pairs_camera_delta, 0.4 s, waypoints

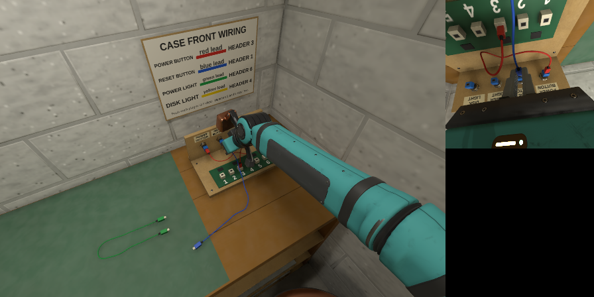R 27 -1 774, -28 25 93, -83 41 -36, 11. Camera 658, -5 -71 -71

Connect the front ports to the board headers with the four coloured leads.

position x=-11 y=-10 z=+30 rotation rx=+0.9 ry=+4.4 rz=+4.2 grip=-11
